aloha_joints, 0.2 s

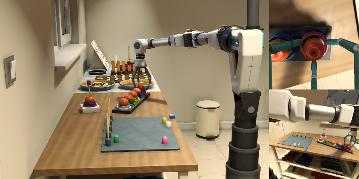R joints 76 77 -81 40 -87 82 -76, 456 -760 856, 0 0 -100, -77 -64 0, 67, tips 0 -40 199, 35 20 200, -34 20 199. Torso joints 340. Base. Camera 571 1597 1379, -3 -98 -22, -100 3 -1
[1.331, 1.336, -1.421, 0.705, -1.523, 1.429, -1.334, 0.38, 0.000, -0.040, 0.199, 0.035, 0.020, 0.200, -0.034, 0.020, 0.199, 0.340, 0.000, 0.000, 0.000]

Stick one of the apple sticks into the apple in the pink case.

[1.361, 1.343, -1.415, 0.718, -1.545, 1.458, -1.326, 0.39, 0.000, -0.040, 0.199, 0.035, 0.021, 0.200, -0.035, 0.020, 0.199, 0.340, 0.000, 0.000, 0.000]
